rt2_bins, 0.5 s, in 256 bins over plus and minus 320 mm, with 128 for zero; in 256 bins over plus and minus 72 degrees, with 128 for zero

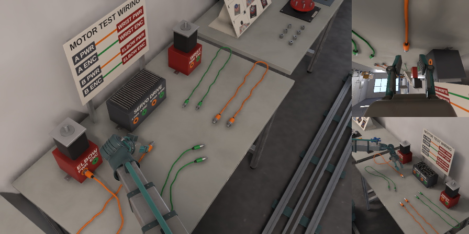R 654 -401 76, 13 -61 -78, 98 20 0, 43. Base. Camera 111 112 1152, 37 -51 -77, -81 -58 0

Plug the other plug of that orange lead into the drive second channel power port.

0 127 124 127 128 128 122 141 128 128 128
